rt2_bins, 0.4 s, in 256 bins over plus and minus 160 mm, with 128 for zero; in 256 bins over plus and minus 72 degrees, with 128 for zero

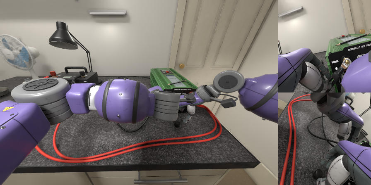R 511 -180 47, 0 0 -100, 47 88 0, 33, tips 15 23 124, 24 71 126, 7 71 125, -10 40 66. L 591 -102 88, 49 -24 -84, -86 -27 -43, 2, tips 16 -32 125, 24 -52 125, 6 -48 124, -10 -43 56. Base. Head 0 29. Camera 201 0 350, 88 0 -48, 0 -100 0

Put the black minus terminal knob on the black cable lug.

0 127 129 125 128 128 128 166 128 128 128 128 128 128 128 128 128 128 128 128 128 128 128 128 128 128 255 128 128 128 128 128 128 128 128 128 128 128 128 128 128 128 128 128
